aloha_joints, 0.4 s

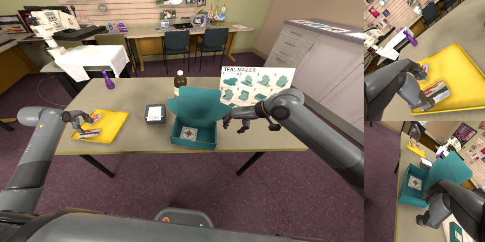R joints 17 65 -15 128 82 -70 -16, 490 -192 871, 1 0 -100, 46 89 0, 42, tips 17 18 123, 26 76 124, 6 76 125, -15 76 121. L joints -7 45 21 103 42 -69 9, 490 570 797, 3 -1 -100, -96 -27 -3, 64, tips 17 -7 124, 27 -87 125, 6 -87 125, -13 -40 66. Torso joints 557. Base. Head 6 49. Camera 128 8 1309, 66 6 -75, 10 -100 0
[-0.129, 0.787, 0.369, 1.803, 0.740, -1.205, 0.154, 0.66, 0.017, -0.007, 0.124, 0.027, -0.087, 0.125, 0.006, -0.087, 0.125, -0.013, -0.040, 0.066, 0.304, 1.129, -0.264, 2.226, 1.435, -1.226, -0.272, 0.43, 0.017, 0.018, 0.123, 0.026, 0.076, 0.124, 0.006, 0.076, 0.125, -0.015, 0.076, 0.121, 0.557, 0.000, 0.000, 0.000, 0.097, 0.850]

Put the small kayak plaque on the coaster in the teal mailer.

[-0.133, 0.775, 0.358, 1.792, 0.729, -1.183, 0.149, 0.66, 0.016, -0.007, 0.123, 0.027, -0.086, 0.125, 0.006, -0.087, 0.125, -0.013, -0.040, 0.067, 0.304, 1.130, -0.264, 2.226, 1.435, -1.226, -0.273, 0.44, 0.017, 0.017, 0.123, 0.026, 0.076, 0.124, 0.006, 0.076, 0.125, -0.015, 0.076, 0.121, 0.557, 0.000, 0.000, 0.000, 0.095, 0.849]
